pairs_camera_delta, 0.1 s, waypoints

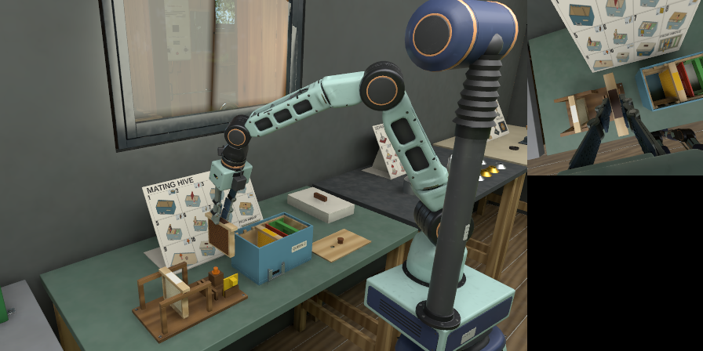R -122 113 1175, -23 80 56, 76 -21 61, 21. Base. Camera 760, 1 -94 -34

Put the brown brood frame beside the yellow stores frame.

position x=+56 y=-31 z=+48 rotation rx=+0.0 ry=-0.2 rz=-0.4 grip=-11 | base forward=+0 left=+0 turn_left=+0.0
